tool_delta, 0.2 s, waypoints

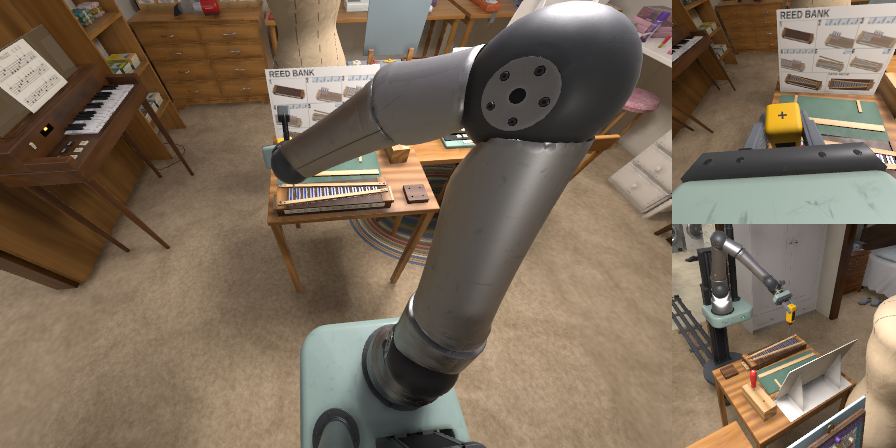R -135 423 541, -23 49 84, 96 0 27, 42. Camera 1447, 0 82 57, 100 0 0

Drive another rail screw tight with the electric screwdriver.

R501456503500500501483
